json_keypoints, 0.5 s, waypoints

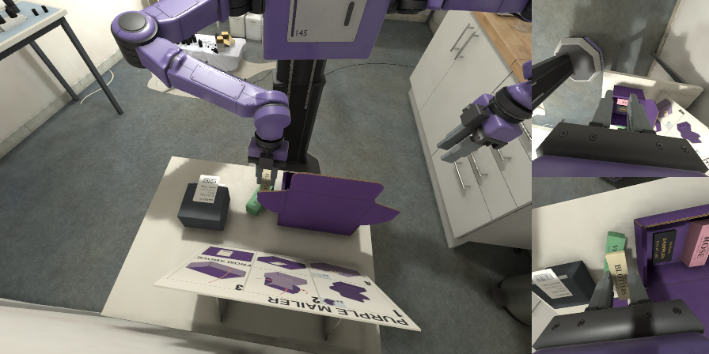R 478 -170 122, 20 -4 -98, 18 98 0, 27. L 507 240 266, -4 -21 -98, 98 -19 0, 28. Base. Camera 840 -196 693, -54 4 -84, 4 100 2
{"right": {"points": [454.2, -165.0, 239.3, 474.1, -193.4, 122.0, 482.8, -146.8, 121.8]}, "left": {"points": [511.4, 265.0, 383.3, 530.5, 235.8, 266.1, 483.8, 244.9, 265.8]}, "base": [0.0, 0.0, 0.000]}

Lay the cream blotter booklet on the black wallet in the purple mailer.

{"right": {"points": [462.7, -50.4, 239.7, 483.4, -76.8, 122.4, 492.1, -33.1, 122.5]}, "left": {"points": [511.3, 265.1, 383.1, 530.4, 235.7, 265.9, 483.6, 244.8, 265.7]}, "base": [-0.1, 0.0, 0.000]}
